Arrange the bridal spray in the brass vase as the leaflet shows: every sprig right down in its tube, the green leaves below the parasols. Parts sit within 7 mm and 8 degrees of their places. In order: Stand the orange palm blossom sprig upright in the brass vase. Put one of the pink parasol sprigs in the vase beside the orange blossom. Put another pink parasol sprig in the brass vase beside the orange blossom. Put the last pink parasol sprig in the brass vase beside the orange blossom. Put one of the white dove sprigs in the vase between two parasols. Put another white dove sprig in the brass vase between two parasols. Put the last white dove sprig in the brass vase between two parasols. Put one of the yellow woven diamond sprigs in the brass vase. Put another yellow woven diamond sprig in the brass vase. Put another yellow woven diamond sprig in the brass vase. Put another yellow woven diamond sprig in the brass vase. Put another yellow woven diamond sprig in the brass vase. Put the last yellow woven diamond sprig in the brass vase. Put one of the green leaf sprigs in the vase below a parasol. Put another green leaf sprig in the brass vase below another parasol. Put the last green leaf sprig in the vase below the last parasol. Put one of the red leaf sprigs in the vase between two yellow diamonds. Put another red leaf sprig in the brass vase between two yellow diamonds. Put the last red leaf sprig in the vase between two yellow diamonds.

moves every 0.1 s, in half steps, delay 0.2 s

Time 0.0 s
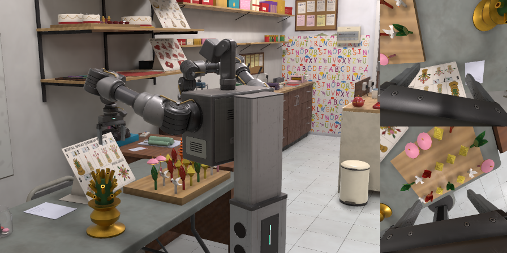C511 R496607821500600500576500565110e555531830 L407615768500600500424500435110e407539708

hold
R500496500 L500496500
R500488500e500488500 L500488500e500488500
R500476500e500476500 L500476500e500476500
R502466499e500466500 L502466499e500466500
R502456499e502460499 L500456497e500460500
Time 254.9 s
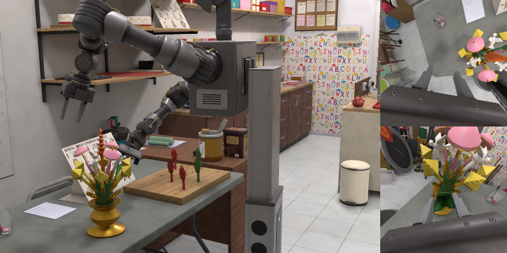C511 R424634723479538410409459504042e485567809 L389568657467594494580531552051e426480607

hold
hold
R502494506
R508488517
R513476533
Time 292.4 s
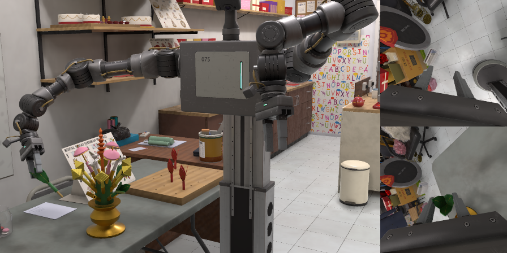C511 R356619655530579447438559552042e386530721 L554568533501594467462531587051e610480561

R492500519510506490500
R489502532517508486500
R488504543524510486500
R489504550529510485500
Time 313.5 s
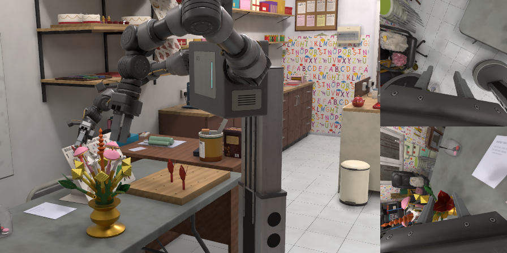C511 R371618742482557420469574560042e437539810 L448568565479594474528531591051e508480550

R534534447489490499500
R530530461
R524524473
R518516481
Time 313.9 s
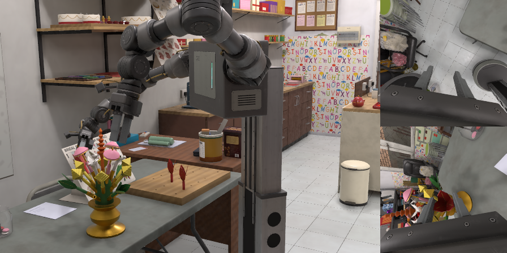C511 R377624729495546412464582545042e434549801 L448568565479594475528531591051e508480550

R510510490
hold
hold
hold
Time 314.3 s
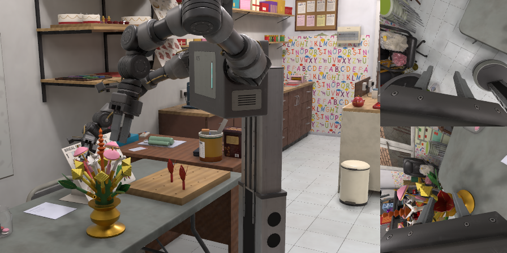C511 R380628724495546411464582545042e434551801 L448568565479594475528531591051e508480550

hold
R502500496
R503502490
R504504489
R505504493
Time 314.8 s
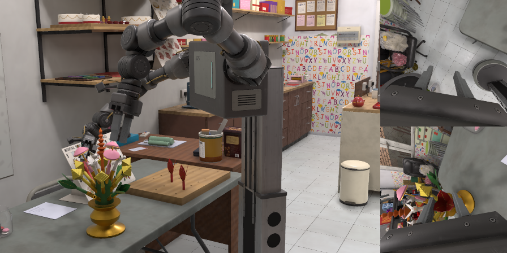C511 R380628724495546411464582545042e434551801 L448568565479594475528531591051e508480550

R505506493
R507506492
R507506492e498498497
R507506492
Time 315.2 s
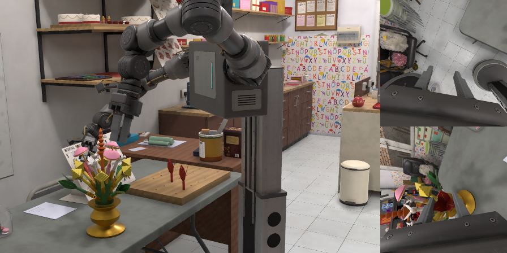C511 R381629722495546411464582545042e434552800 L448568565479594475528531591051e508480550

R507506492
R507506492
R505506493
R506506495
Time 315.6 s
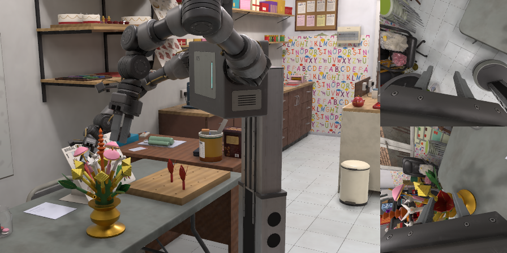C511 R382631720495546411464582545042e434552799 L448568565479594475528531591051e508480550

R508506494
R507506492
R507506492
R505506493
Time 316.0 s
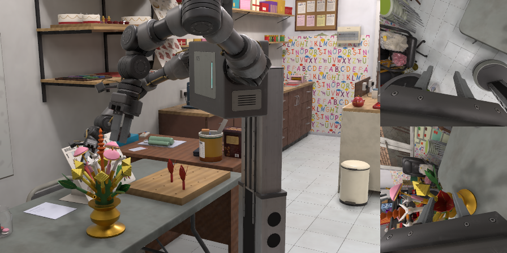C511 R384632719495546411464582545042e434553799 L448568565479594475528531591051e508480550

R505506493
R507506492
R507506492
R505506493
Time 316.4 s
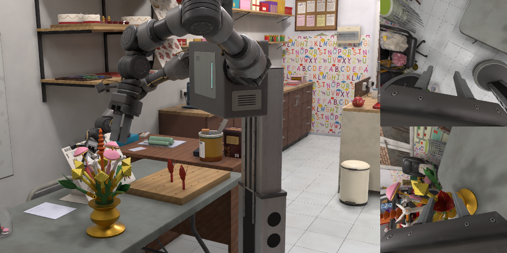C511 R385634717495546411464582545042e434554798 L448568565479594475528531591051e508480550

R505502496
hold
R503502498500500500500
hold
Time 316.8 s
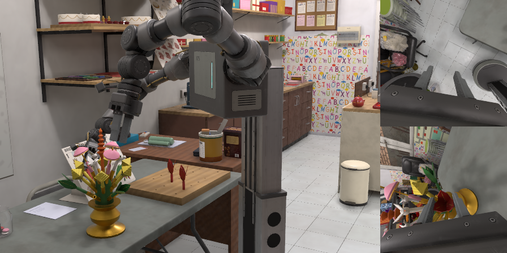C511 R386634716495546411464582545042e434555798 L448568565479594475528531591051e508480550

hold
R502500499
hold
hold
hold
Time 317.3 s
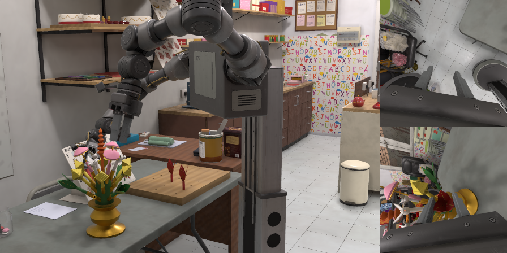C511 R386634716495546411464582545042e434555798 L448568565479594475528531591051e508480550

R500500500
hold
hold
hold
R500500500500500500515
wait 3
R498496501
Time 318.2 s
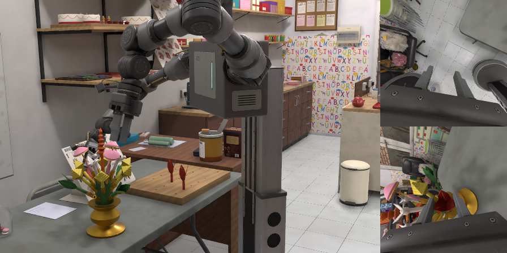C511 R386634717495546411464582545052e434555798 L448568565479594475528531591051e508480550

R493490508
R485484517
R477474529
R470464539
